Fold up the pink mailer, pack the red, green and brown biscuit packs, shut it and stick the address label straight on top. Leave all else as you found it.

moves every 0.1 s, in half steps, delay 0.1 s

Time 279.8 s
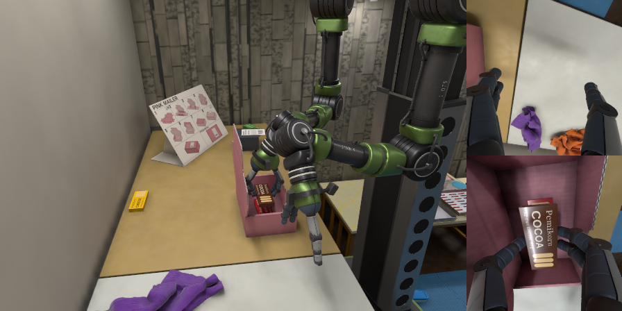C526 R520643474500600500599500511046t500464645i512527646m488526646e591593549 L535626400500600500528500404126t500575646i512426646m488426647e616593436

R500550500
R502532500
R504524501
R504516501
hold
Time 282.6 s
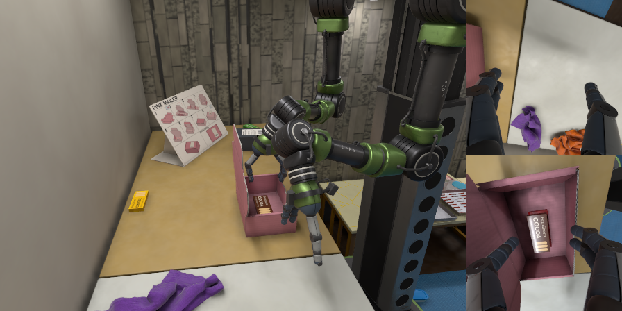C526 R522632482500600499600500507082t500450645i512549646m488549646e595593553 L535626400500600500528500404126t500575646i512426646m488426647e616593436

R475498664502572500500
R472504666502580500500
R467504665502586500500
R459504663502588500500
R445502660502588500500
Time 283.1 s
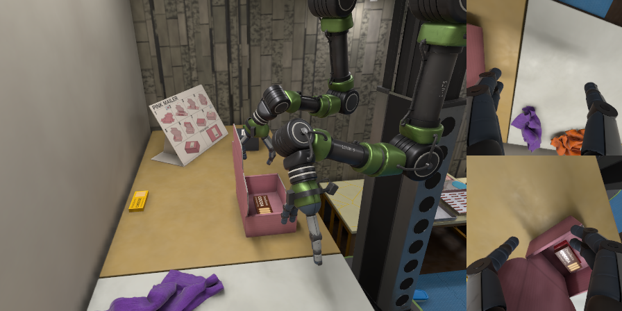C526 R516629514500600499592499460082t500450645i512549646m488549646e607590556 L535626400500600500528500404126t500575646i512426646m488426647e616593436

R434500656502586500500
R426498654502582500500
R424496654504576501500
R429496657504572501500
R443496662504570501500
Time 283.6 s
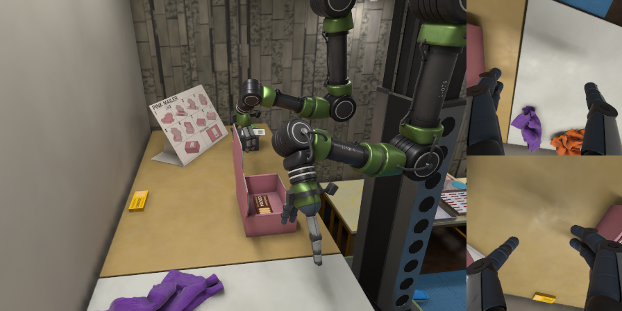C526 R502629548500600499550499413082t500450645i512549646m488549646e601592545 L535626400500600500528500404126t500575646i512426646m488426647e616593436

R472498666502572500500
R500500669502572500500
R523502670502572500500
R535502670502570500500
R539502669502570500500
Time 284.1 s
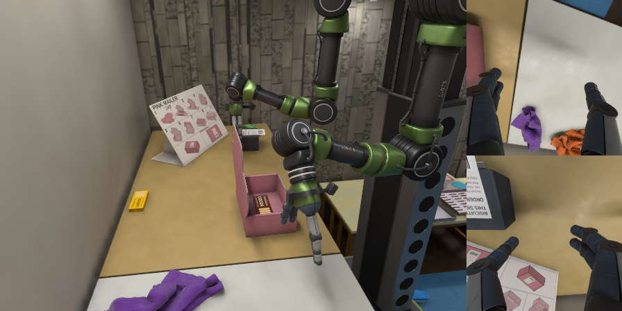C526 R499628580500600499503499400082t500450645i512549646m488549646e586593543 L535626400500600500528500404126t500575646i512426646m488426647e616593436

R541504670502568498500
R541504670502566498500
R541504670502562498500
R541502670502560498500
R541502670502558498500
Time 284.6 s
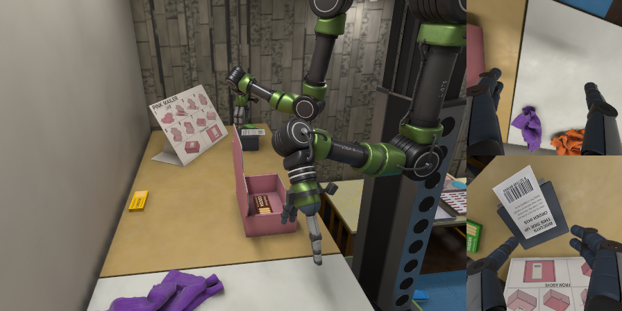C526 R506629613500600499459499409082t500450645i512549646m488549646e575592550 L535626400500600500528500404126t500575646i512426646m488426647e616593436

R543502668502554500500
R543502668502552500500
R544502666502546500500
R542504666502542498500
R541518659502536498500
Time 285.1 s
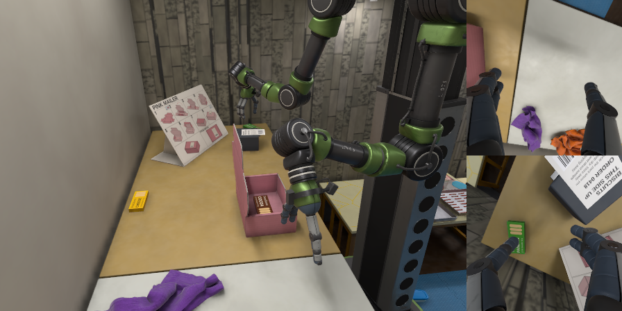C526 R514629647500600499429499430082t500450645i512549646m488549646e563586569 L535626400500600500528500404126t500575646i512426646m488426647e616593436

R538534644502528500500
R529556600502518500500
R517566555
R509552518
R504530503
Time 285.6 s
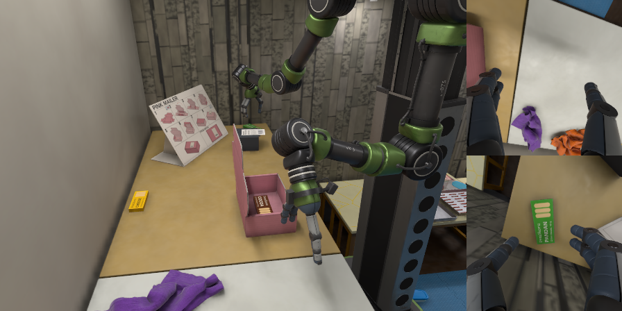C526 R520638670500600499419500442082t500450645i512549646m488549646e557576588 L535626400500600500528500404126t500575646i512426646m488426647e616593436

hold
hold
hold
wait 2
R503498496
R503498495
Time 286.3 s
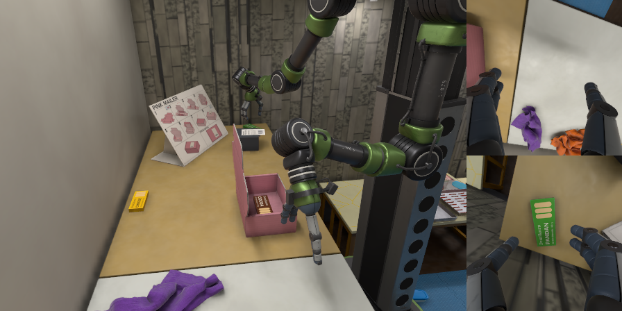C526 R520640670500600500419500442082t500450645i512549646m488549646e557576589 L535626400500600500528500404126t500575646i512426646m488426647e616593436

hold
hold
R502500498
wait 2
R502512498
R502526498
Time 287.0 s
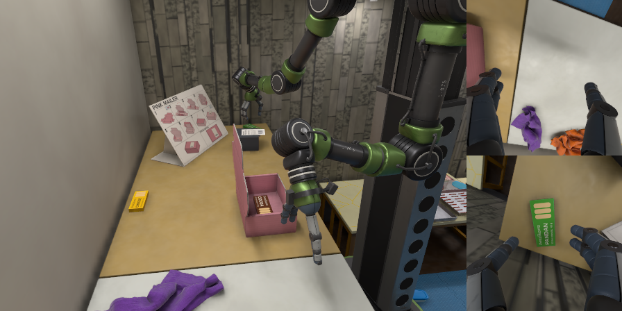C526 R520640670500600500419500442082t500450645i512549646m488549646e557576588 L535626400500600500528500404126t500575646i512426646m488426647e616593436

R502546498
R502558500
R502566498
R502566498
R505554497
